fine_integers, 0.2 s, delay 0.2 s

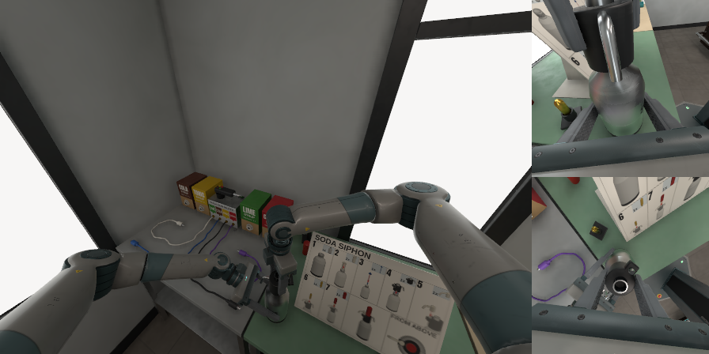R 488 -59 194, 1 0 -100, -95 -30 0, 55. L 487 -65 59, -27 -82 -50, -95 31 0, 85. Base. Camera 148 -4 776, 87 -4 -49, -5 -100 0
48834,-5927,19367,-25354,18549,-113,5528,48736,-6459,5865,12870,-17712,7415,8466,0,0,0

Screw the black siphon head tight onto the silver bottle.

48805,-5921,19265,-25361,18556,-94,12800,48746,-6451,5876,12870,-17704,7423,7447,3,8,1
